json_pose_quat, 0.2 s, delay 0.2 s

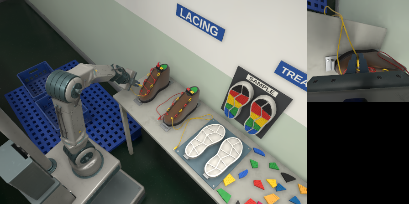R 539 45 83, 59 -14 -80, 81 9 58, 7. Camera -97 -545 1034, 49 36 -79, 59 -80 0
{"arm": {"position": [0.539, 0.045, 0.083], "rotation": [0.274, 0.656, 0.685, 0.162], "gripper": 0.007}}

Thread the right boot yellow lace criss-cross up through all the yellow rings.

{"arm": {"position": [0.539, 0.035, 0.085], "rotation": [0.274, 0.655, 0.685, 0.162], "gripper": 0.000}}
